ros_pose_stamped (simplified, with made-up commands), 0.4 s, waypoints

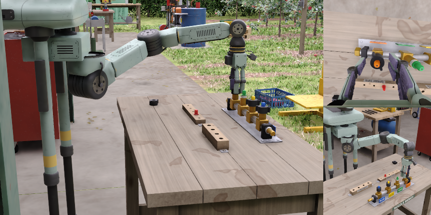R 803 228 113, 0 0 -100, 24 -97 0, 60. Base. Camera 473 -1619 518, 1 97 -26, 100 -1 -1
pose: {position: {x: 0.8033, y: 0.2276, z: 0.1134}, orientation: {x: -0.993, y: -0.119, z: 0.001, w: 0.001}}
gripper: {position: 0.0601}
base: {forward: 0.0000, left: 0.0000, turn_left: 0.000}

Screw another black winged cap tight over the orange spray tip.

pose: {position: {x: 0.8034, y: 0.2273, z: 0.1132}, orientation: {x: -0.898, y: -0.440, z: -0.001, w: 0.001}}
gripper: {position: 0.0442}
base: {forward: -0.0001, left: 0.0001, turn_left: 0.000}
